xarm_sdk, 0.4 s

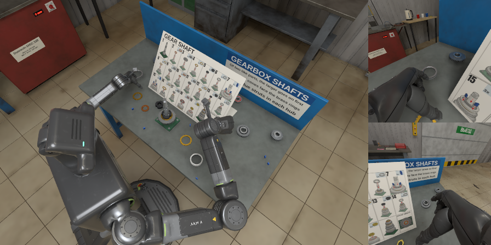R 548 -23 1055, 21 45 -87, 90 -43 0, 69, tips 15 -10 124, 15 104 124, 6 44 74, -10 40 66, -21 39 59. L 408 589 851, 50 -7 -86, -14 -99 1, 61, tips 14 5 125, 15 -98 126, 6 -44 74, -10 -40 66, -21 -39 59. Base. Camera 124 -353 1924, 28 42 -86, 82 -57 -1
right.set_servo_cartesian([548.0, -22.5, 1055.3, 180.0, -30.0, 64.8])
right.set_gripper_position(611)
right.move_thumb(14.9, -10.5, 123.6)
right.move_index(15.0, 103.6, 124.4)
right.move_middle(6.4, 43.6, 73.8)
right.move_ring(-9.8, 39.8, 65.7)
right.move_little(-21.3, 38.8, 59.4)
left.set_servo_cartesian([408.1, 589.3, 851.1, 179.5, -30.2, -7.6])
left.set_gripper_position(536)
left.move_thumb(14.5, 4.6, 124.6)
left.move_index(14.7, -98.0, 125.6)
left.move_middle(6.1, -44.0, 74.3)
left.move_ring(-9.5, -40.0, 66.0)
left.move_little(-21.5, -39.4, 59.4)
base.move(0.0, 0.0, 0.0)

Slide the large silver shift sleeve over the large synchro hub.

right.set_servo_cartesian([548.2, -22.6, 1055.3, 180.0, -30.0, 64.7])
right.set_gripper_position(610)
right.move_thumb(14.3, -10.0, 124.0)
right.move_index(14.9, 103.1, 124.6)
right.move_middle(6.4, 43.6, 73.9)
right.move_ring(-9.8, 39.8, 65.8)
right.move_little(-21.1, 38.8, 59.5)
left.set_servo_cartesian([425.4, 681.3, 841.2, 180.3, -30.1, -5.7])
left.set_gripper_position(535)
left.move_thumb(14.5, 4.6, 124.7)
left.move_middle(6.1, -44.0, 73.7)
left.move_ring(-9.6, -40.2, 65.4)
left.move_little(-21.3, -39.5, 59.4)
base.move(-0.1, 0.1, 0.0)
